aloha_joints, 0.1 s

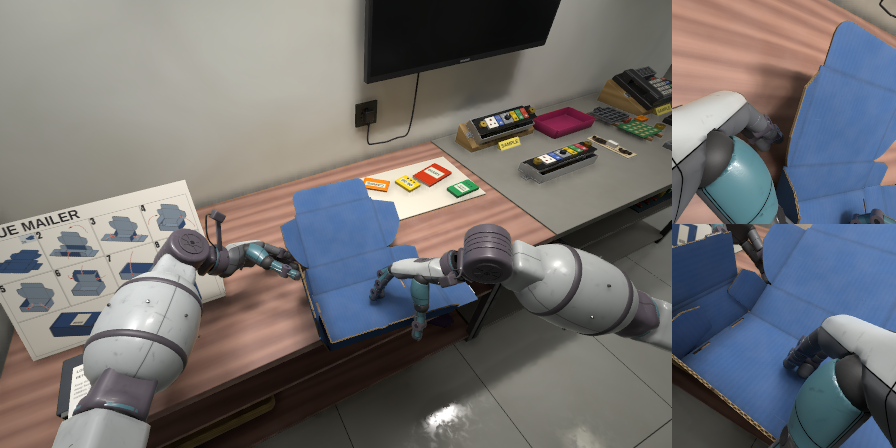R joints 45 33 -39 119 36 -72 47, 593 -19 34, -17 37 -91, 97 20 -10, 114, tips 27 -11 152, 30 124 155, 7 122 153. L joints 75 40 -56 69 108 -67 33, 779 157 80, -51 -77 -38, -78 22 59, 114, tips 22 6 153, 30 -127 154, 6 -128 155. Torso joints 464. Base. Camera 276 251 697, 67 -28 -69, -42 -91 -4
[1.315, 0.701, -0.975, 1.211, 1.880, -1.175, 0.577, 0.95, 0.022, 0.006, 0.153, 0.030, -0.127, 0.154, 0.006, -0.128, 0.155, 0.781, 0.581, -0.680, 2.075, 0.631, -1.255, 0.827, 0.96, 0.027, -0.011, 0.152, 0.030, 0.124, 0.155, 0.007, 0.122, 0.153, 0.464, 0.000, 0.000, 0.000]

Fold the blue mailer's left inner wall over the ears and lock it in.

[1.312, 0.676, -0.944, 1.188, 1.899, -1.198, 0.420, 0.96, 0.024, 0.006, 0.153, 0.030, -0.128, 0.155, 0.006, -0.127, 0.154, 0.780, 0.579, -0.685, 2.041, 0.670, -1.242, 0.802, 0.93, 0.022, -0.007, 0.153, 0.030, 0.123, 0.155, 0.006, 0.123, 0.154, 0.464, 0.000, 0.000, 0.000]
